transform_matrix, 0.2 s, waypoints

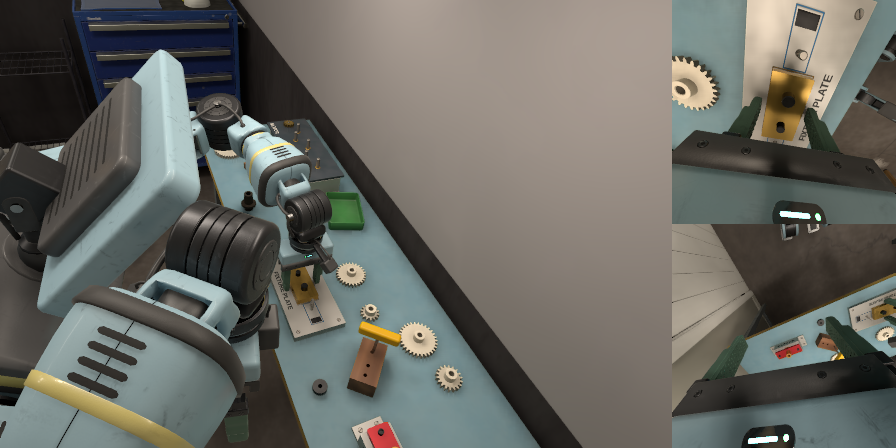R 378 -210 309, 0 0 -100, 0 100 0, 110. L 517 150 31, 0 0 -100, -98 -21 0, 60. Base. Camera 390 -459 777, 22 71 -67, 98 -19 11
right matrix: -1.000 0.001 0.000 0.378 0.001 1.000 0.000 -0.210 0.000 0.000 -1.000 0.309; gripper: 0.110
left matrix: 0.211 -0.978 -0.002 0.517 -0.978 -0.211 0.000 0.150 0.000 0.002 -1.000 0.031; gripper: 0.060
base: 0.000 0.000 0.000

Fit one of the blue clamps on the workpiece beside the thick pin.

right matrix: -1.000 0.001 0.000 0.377 0.001 1.000 0.000 -0.210 0.000 0.000 -1.000 0.309
left matrix: 0.220 -0.975 -0.003 0.515 -0.975 -0.220 0.004 0.150 -0.005 0.002 -1.000 0.030
base: -0.001 0.000 0.000
